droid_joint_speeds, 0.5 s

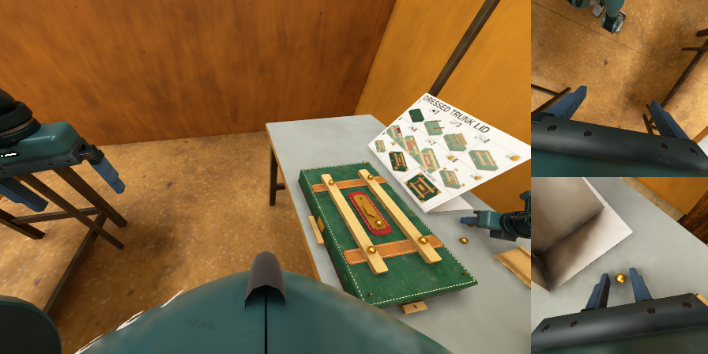R joints 72 82 -114 62 -59 18 -15, 425 -700 16, 53 -20 -82, -34 -94 1, 35. L joints 144 81 -121 128 -70 102 -113, 310 331 303, 1 0 -100, -34 94 0, 110. Torso joints 417. Base. Head 0 45. Camera 111 0 547, 71 0 -71, 0 -100 0

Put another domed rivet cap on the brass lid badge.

[0.00, 0.00, 0.00, 0.01, -0.01, 0.00, 0.00, 1.00, 0.00, 0.00, 0.00, 0.00, 0.00, 0.00, 0.00, 0.00, 0.000, 0.000, 0.000, 0.000, 0.00, 0.00]
